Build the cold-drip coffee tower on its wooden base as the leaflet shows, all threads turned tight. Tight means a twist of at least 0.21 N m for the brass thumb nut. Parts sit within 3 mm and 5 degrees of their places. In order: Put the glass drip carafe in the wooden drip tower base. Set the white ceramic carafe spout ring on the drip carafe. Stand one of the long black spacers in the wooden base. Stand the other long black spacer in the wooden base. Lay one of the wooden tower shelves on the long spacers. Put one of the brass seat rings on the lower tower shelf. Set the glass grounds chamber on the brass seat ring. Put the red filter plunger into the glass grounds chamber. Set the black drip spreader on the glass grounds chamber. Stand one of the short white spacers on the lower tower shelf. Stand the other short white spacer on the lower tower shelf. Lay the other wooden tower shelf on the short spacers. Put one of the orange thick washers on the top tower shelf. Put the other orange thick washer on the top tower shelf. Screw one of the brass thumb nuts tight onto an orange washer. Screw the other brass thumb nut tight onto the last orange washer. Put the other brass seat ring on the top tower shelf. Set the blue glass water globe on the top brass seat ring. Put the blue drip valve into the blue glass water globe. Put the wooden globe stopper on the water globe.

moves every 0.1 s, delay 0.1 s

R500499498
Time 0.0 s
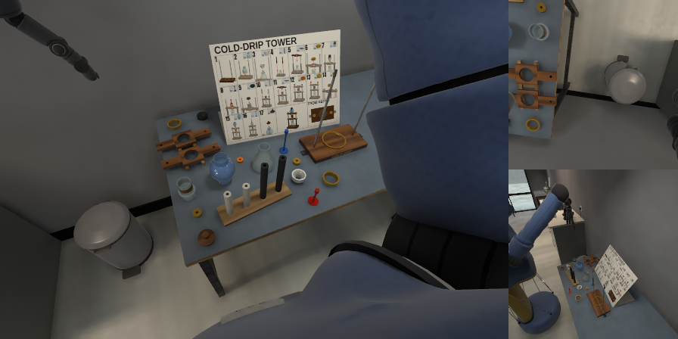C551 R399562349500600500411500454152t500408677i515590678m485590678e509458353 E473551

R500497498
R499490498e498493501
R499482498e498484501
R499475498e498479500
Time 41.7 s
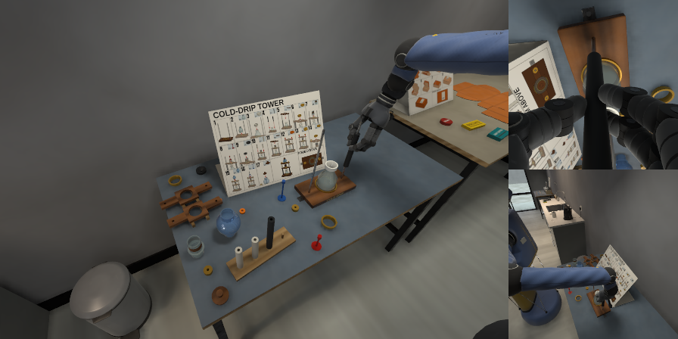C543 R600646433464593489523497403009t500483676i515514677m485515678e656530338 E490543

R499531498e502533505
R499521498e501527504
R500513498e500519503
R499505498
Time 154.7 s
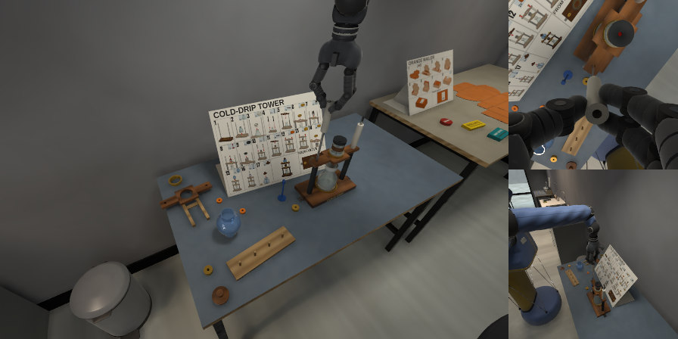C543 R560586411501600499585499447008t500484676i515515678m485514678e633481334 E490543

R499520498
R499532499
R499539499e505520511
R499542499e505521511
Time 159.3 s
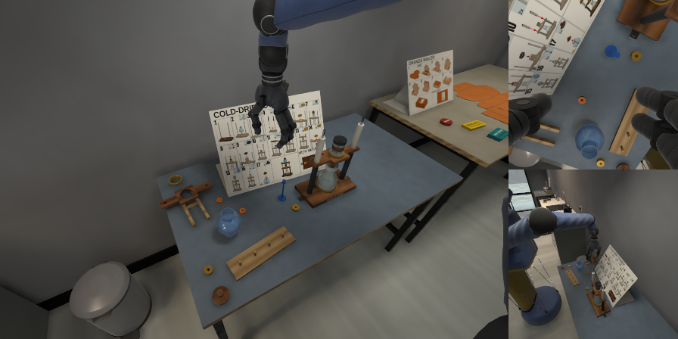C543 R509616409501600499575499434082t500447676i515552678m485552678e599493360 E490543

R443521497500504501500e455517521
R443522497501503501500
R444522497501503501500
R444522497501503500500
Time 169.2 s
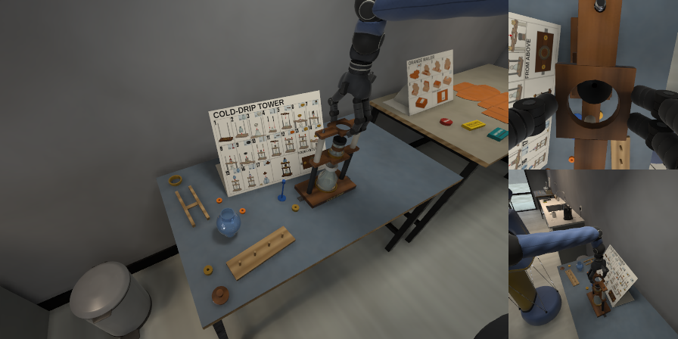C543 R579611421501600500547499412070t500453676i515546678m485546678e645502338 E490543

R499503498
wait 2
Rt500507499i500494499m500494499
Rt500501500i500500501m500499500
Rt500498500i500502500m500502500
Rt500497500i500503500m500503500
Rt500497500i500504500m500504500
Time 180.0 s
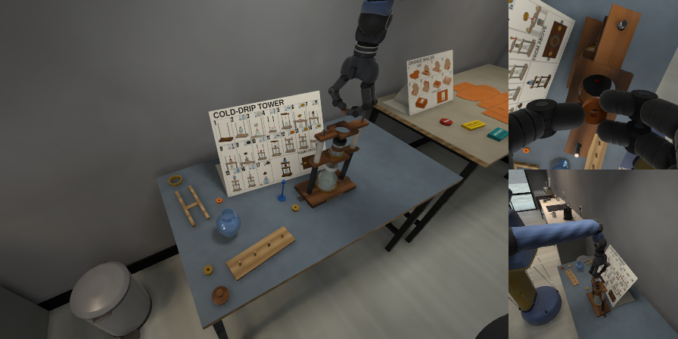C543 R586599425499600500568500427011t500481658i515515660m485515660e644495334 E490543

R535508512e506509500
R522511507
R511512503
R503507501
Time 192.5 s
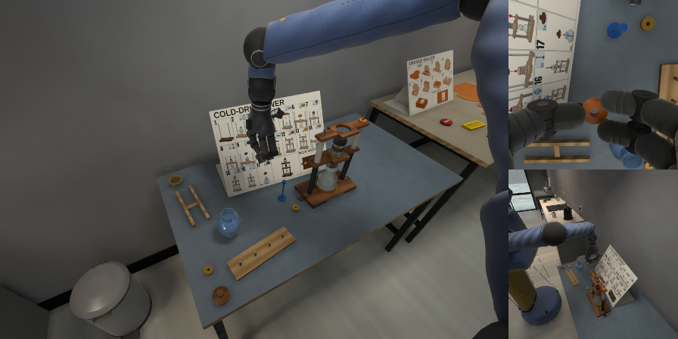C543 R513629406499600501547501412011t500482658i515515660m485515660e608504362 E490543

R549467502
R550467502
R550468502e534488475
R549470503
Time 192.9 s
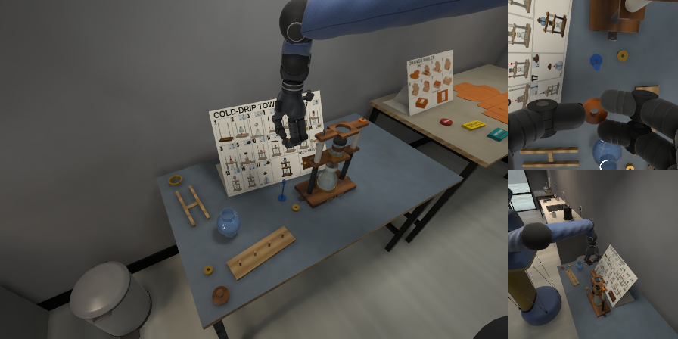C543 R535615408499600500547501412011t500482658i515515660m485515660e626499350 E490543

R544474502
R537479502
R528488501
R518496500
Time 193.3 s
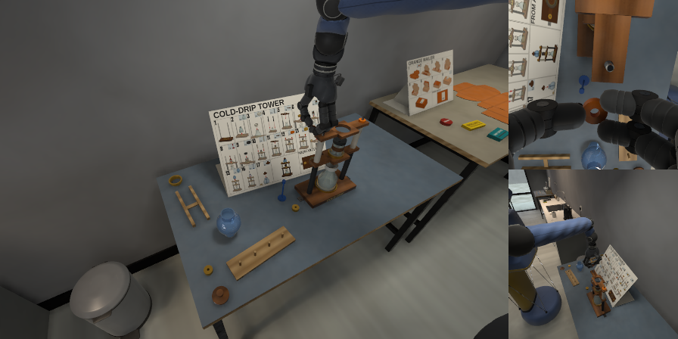C543 R553605409499600500547501412011t500482658i515515660m485515660e637498342 E490543

R508499499
R501499499e498498500
R498499499500500499500
hold
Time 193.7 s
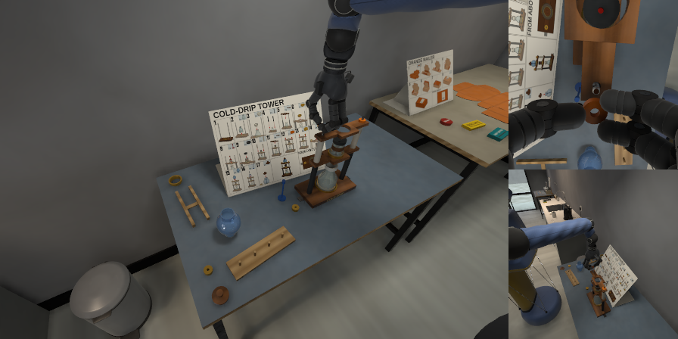C543 R557605409500600500547500412011t500482658i515515660m485515660e638497341 E490543

R500498499
R504500500498500498500e495498503
R506502502497500497500e488493505
R505503503497500497500e486491506
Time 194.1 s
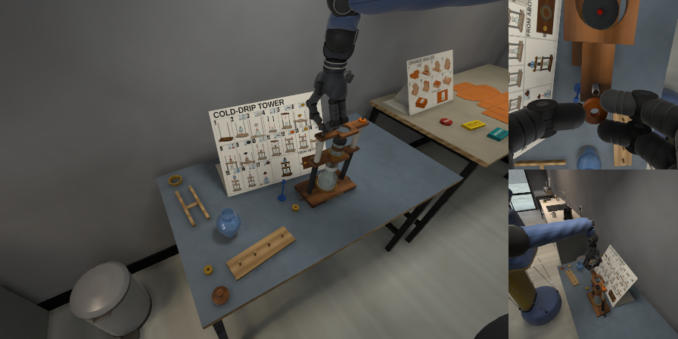C543 R558605410502600498547497412011t500482658i515515660m485515660e635495342 E490543

R504502502497500497500e488492505
R503501500e493496503
hold
hold
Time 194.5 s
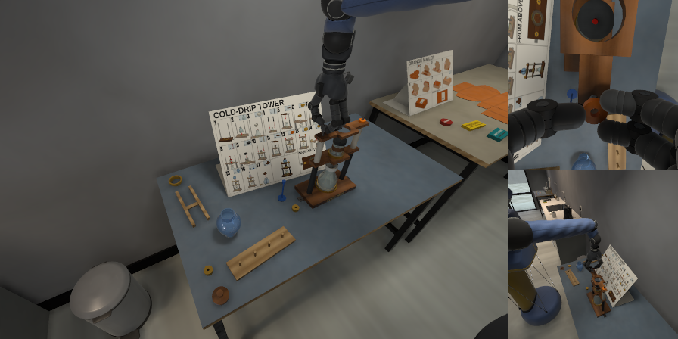C543 R560607411505600495547493412011t500482658i515515660m485515660e632492343 E490543

hold
hold
hold
hold
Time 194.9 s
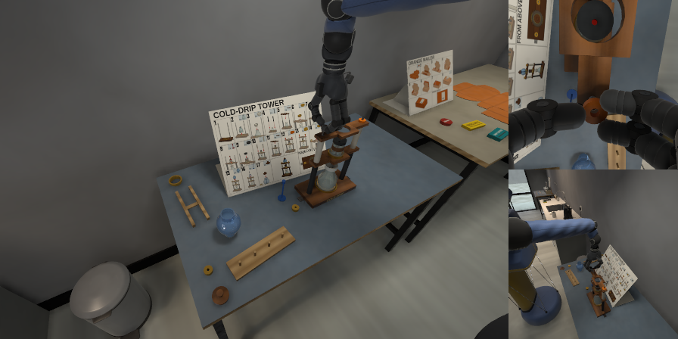C543 R560607411505600495547493412011t500482658i515515660m485515660e632492343 E490543

R498498499
hold
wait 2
R500499499
R500500499
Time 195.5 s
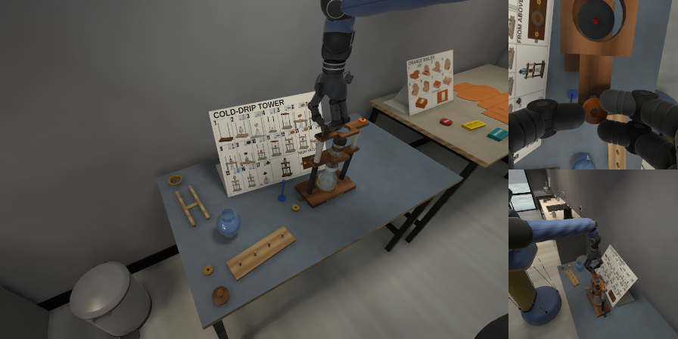C543 R560607411505600495547493412011t500482658i515515660m485515660e632492343 E490543

R500501498t500502500i500496498m500496498
R499502498
R499503499
R499503499
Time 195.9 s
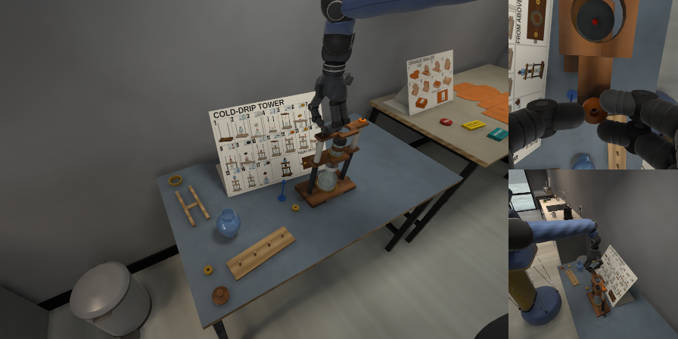C543 R560608411505600495547493412011t500481659i515515660m485515660e632493343 E490543

R499502499
hold
hold
hold
R499503498
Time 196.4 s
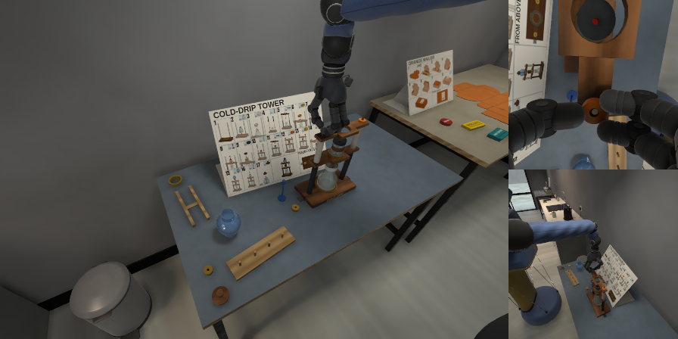C543 R560609411505600495547493412011t500481659i515515660m485515660e632493343 E490543

R499506498
R499507499
R499506499
R499503499
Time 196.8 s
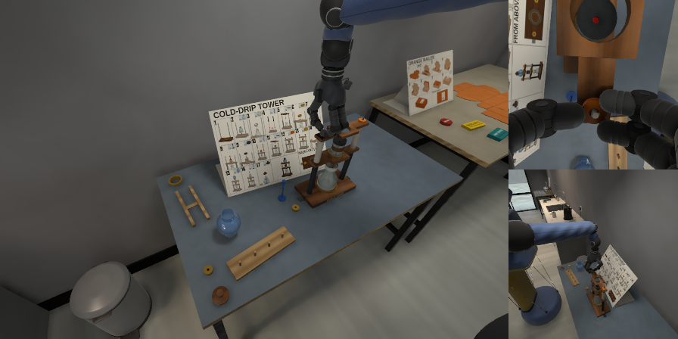C543 R560612411505600495547493412011t500481659i515515660m485515660e632495344 E490543

hold
hold
Ri500497499m500498499
Rt500501500i500499500m500499500
Rt500499500i500501500m500501500
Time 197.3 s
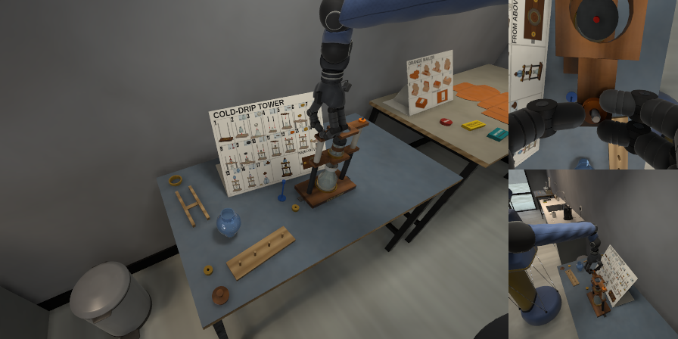C543 R560613411505600495547493412011t500481659i515515660m485515660e632495344 E490543

Rt500497500i500502500m500502500
Rt500496500i500504500m500504500
Rt500494500i500507500m500507500
Rt500489501i500513500m500513500
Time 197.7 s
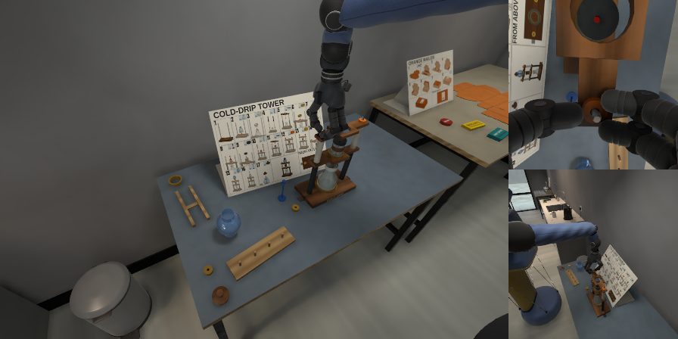C543 R560613411505600495547493412017t500478659i515517660m485517660e632495344 E490543

Rt500491501
Rt500494500
hold
Rt500500499
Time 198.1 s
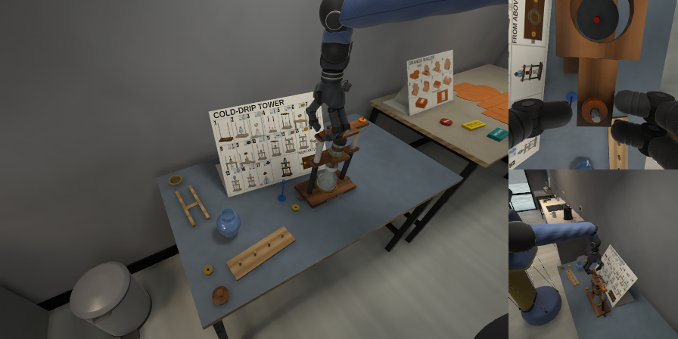C543 R560613411505600495547493412038t500469659i515529660m485529660e632495344 E490543

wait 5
R499497498
R499491498
R498487498500502500500
R494489494501505500500
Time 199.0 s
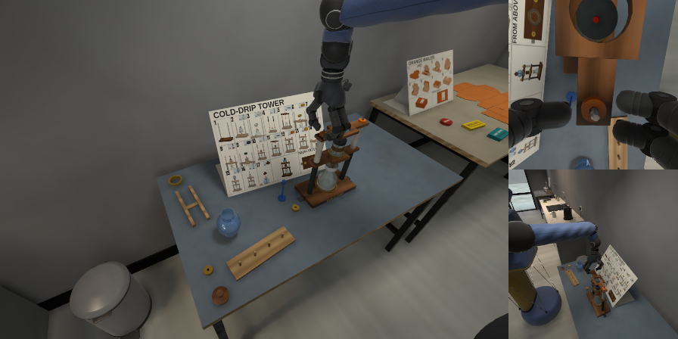C543 R560611411505600495546493412038t500469659i515529660m485529660e632494344 E490543

R487496489501508500500
R476505480501510500500e497504504
R467513471501511500500e493506508
R460517465501510500500e491508511
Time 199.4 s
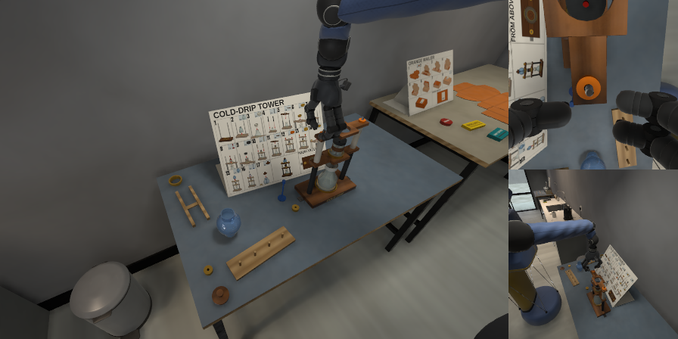C543 R553611405504600496535495406038t500469659i515529660m485529660e631495345 E490543

R457520463501509501500e488511514
R457523463500507501500e485512516
R457524463500506501500e481513518
R457524462500506501500e478513519
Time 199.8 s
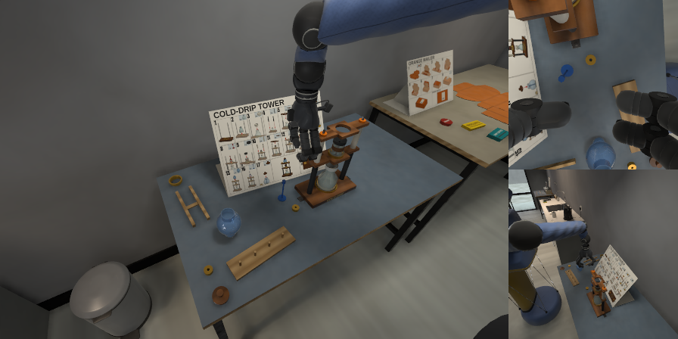C543 R535621389504600497523496403038t500469659i515529660m485529660e623498352 E490543

R457525462500506501500e475514520
R457525463500505501500e471515521
R457525463500504501500e468516522
R457525463500505501500e465517522
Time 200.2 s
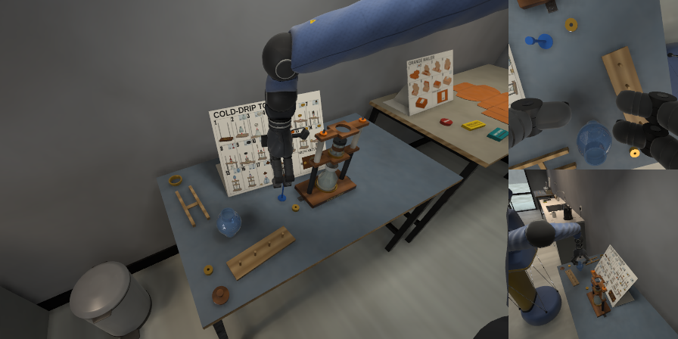C543 R516632373503600497514497401038t500469659i515529660m485529660e609503361 E490543

R458526463500506501500e462518521
R458527464500506501500e459519520
R459528464500506501500
R459529464500506501500
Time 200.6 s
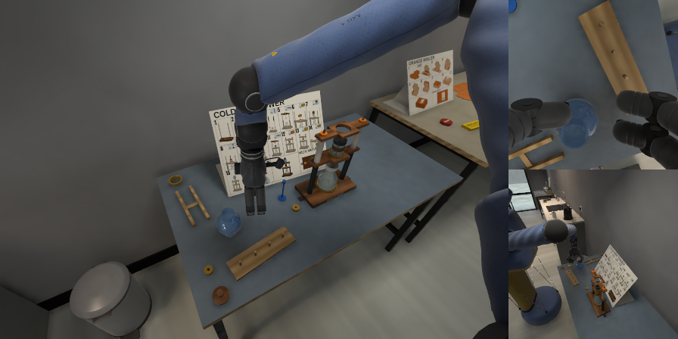C543 R499644358503600497505497400038t500469659i515529660m485529660e589510370 E490543

R460530465501507501500
R461532466501508501500e451529515
R462534467501508501500e449530512
R463537468501509501500e450535510
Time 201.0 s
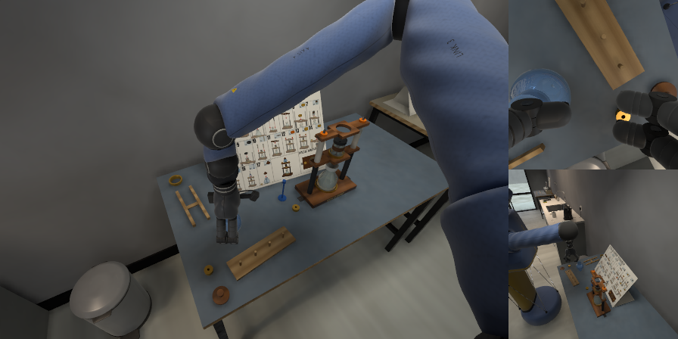C543 R482659343502600498494498400038t500469659i515529660m485529660e565523377 E490543

R466539470501510501500e454540508
R473540475501511501500e463541506
R480539482501511501500e473538504
R488531489501509501500
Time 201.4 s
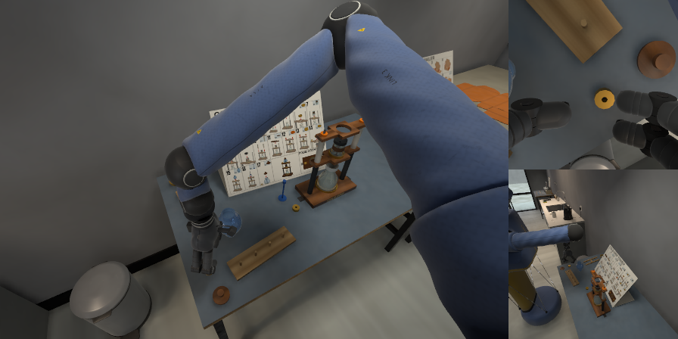C543 R469677331501600499478499402038t500469659i515530660m485529660e546539379 E490543

R495521495501506501500
R499510497501503501500
hold
hold
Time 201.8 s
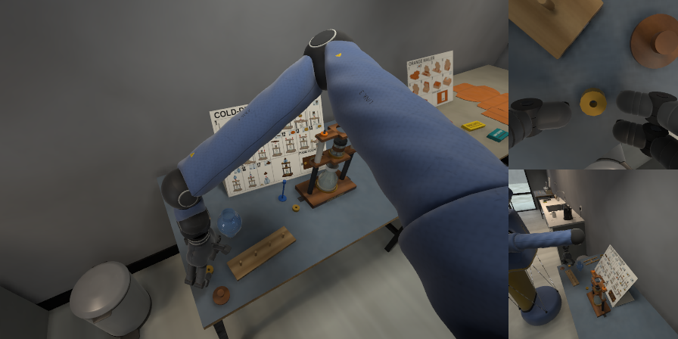C543 R467685329500600500471500404038t500469659i515530660m485529660e544545380 E490543

hold
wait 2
R500500500
hold
R500499499
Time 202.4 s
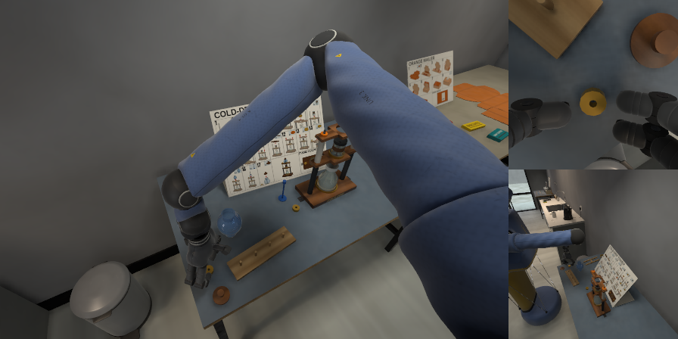C543 R467685330500600500471500404038t500469659i515530660m485529660e544545380 E490543

hold
hold
R499507501
R499515502
R500517501
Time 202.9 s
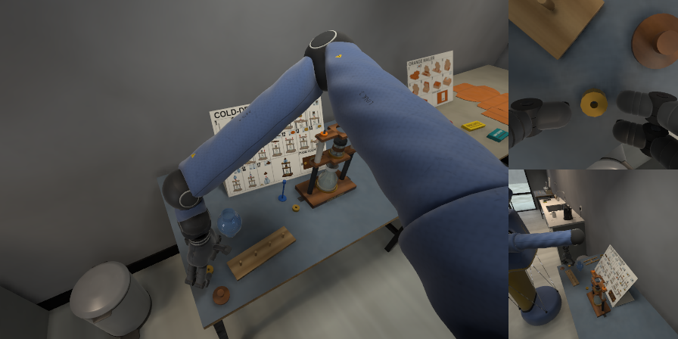C543 R467687330500600500471500404038t500469659i515530660m485529660e544548380 E490543

R500513500
R500507499
R499502499
hold
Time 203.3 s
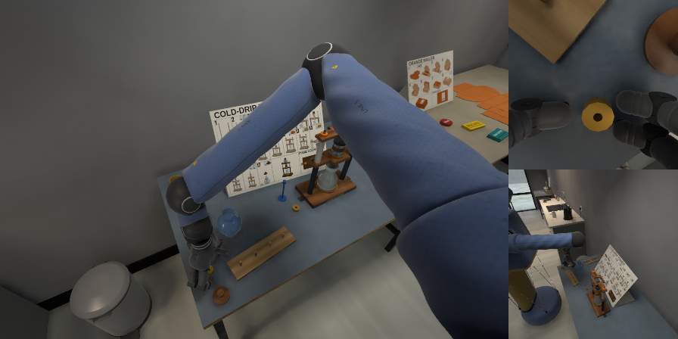C543 R467692331500600500471500404038t500469659i515530660m485529660e544551380 E490543

hold
Rt500505500i500495500m500495500
Rt500506500
Ri500495500m500495500
Rt500503500i500495500m500495500
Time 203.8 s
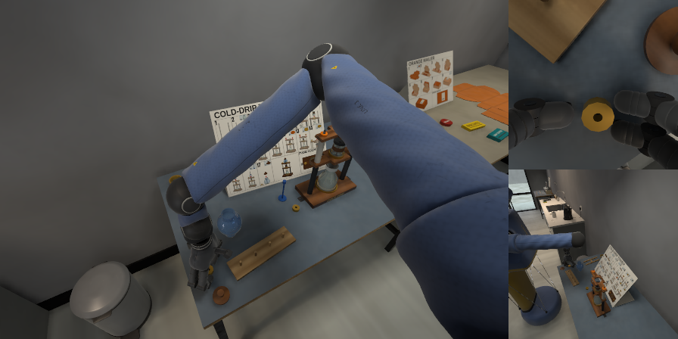C543 R467692331500600500471500404030t500473659i515526660m485526660e544552380 E490543

Rt500502500i500495500m500495500
Rt500502500i500495500m500495500
Rt500503500i500495500m500495500
Rt500504500i500495500m500495500
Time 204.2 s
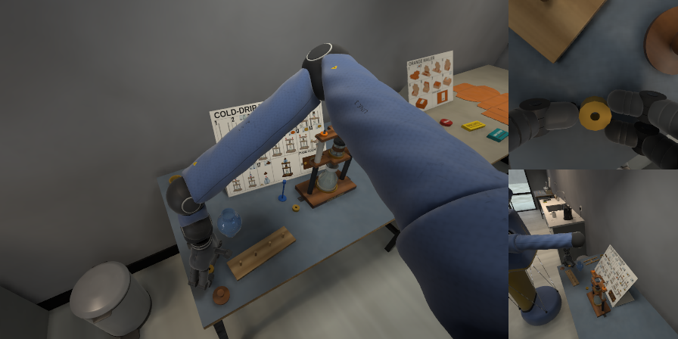C543 R467692331500600500471500404022t500476659i515520660m485521660e544551380 E490543

Rt500499500i500495500m500500499
Rt500500499i500499499m500499499
Rt500502498i500498498m500497498
Rt500504498
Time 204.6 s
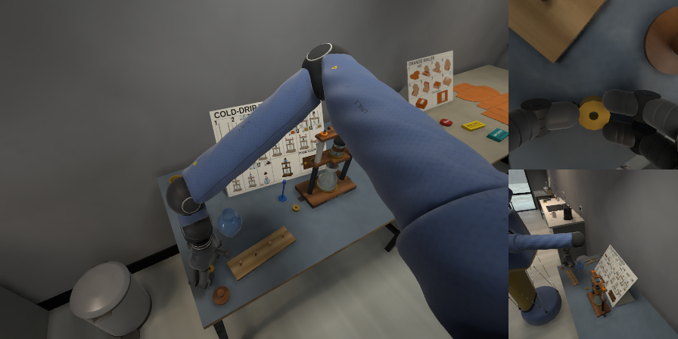C543 R467692331500600500471500404020t500476659i515517661m485519660e544551380 E490543

R500497499
R500489499500498500500t500504499i500497499m500497499
R500478500500495500500e502479499
R505465503500487500500
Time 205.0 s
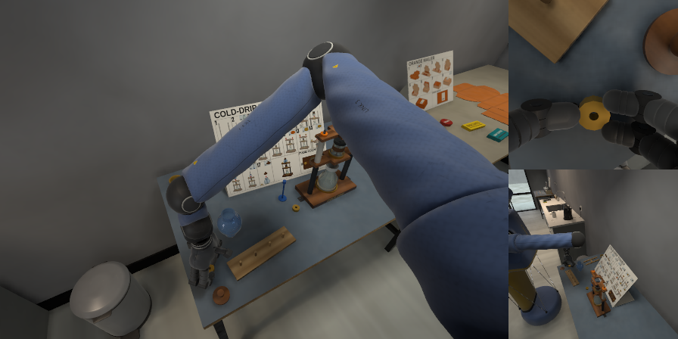C543 R467689331500600500473500404019t500477658i515518660m485519660e545547380 E490543

R511455507500479500500m500496499
R520451514500476499500t500504498i500496498
R526450520500476499500m500495498e542453494
R532453524499478500500t500505498e552457491
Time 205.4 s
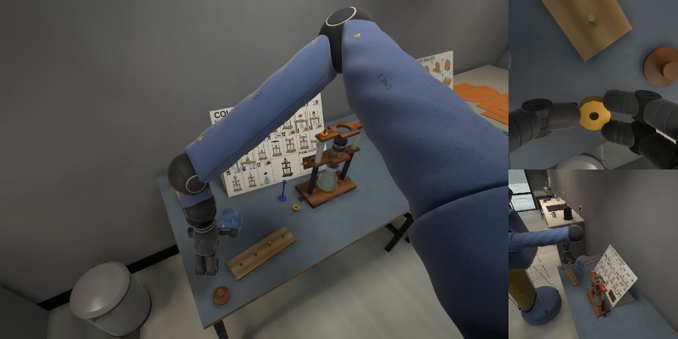C543 R474670335500600501503501400018t500477658i515518660m485519661e557527378 E490543

R536457525499480500500e556460488
R538461527500481499500
R539463528500483499500
R540465529500484499500
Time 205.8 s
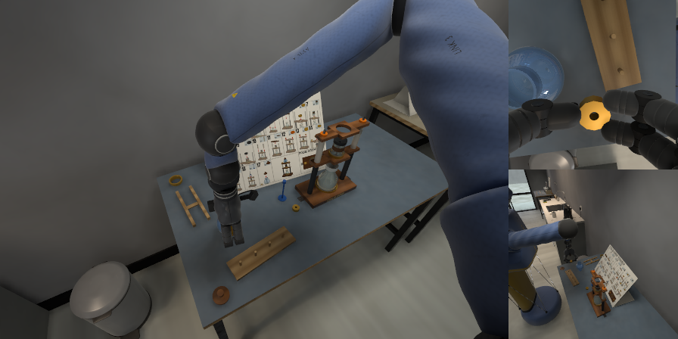C543 R489652347500600500533500406018t500478658i515518660m485519661e582511372 E490543

R542466530500485499500e557476478
R543468530500486499500e555479476
R542469530500487500500e553483475
R543471531500488499500e550486475
